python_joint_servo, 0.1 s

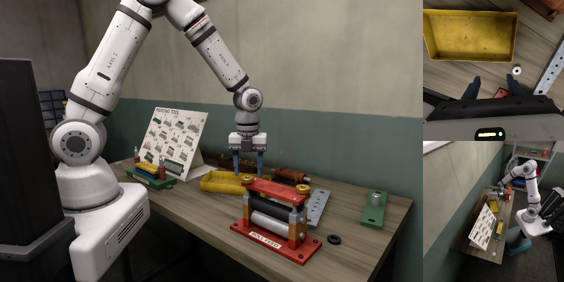R joints 62 26 119 0 36 -60, 273 -398 99, 0 1 -100, -3 -100 -1, 59. Torso joints 540. Base. Camera -494 -453 402, 95 20 -25, 20 -98 -5
arm.servo_j([1.080, 0.451, 2.075, 0.004, 0.624, -1.051])
arm.gripper.move(0.059)
torso.move(0.540)
base.move(0.000, 0.000, 0.000)

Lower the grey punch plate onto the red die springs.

arm.servo_j([1.141, 0.551, 1.935, -0.008, 0.661, -0.989])
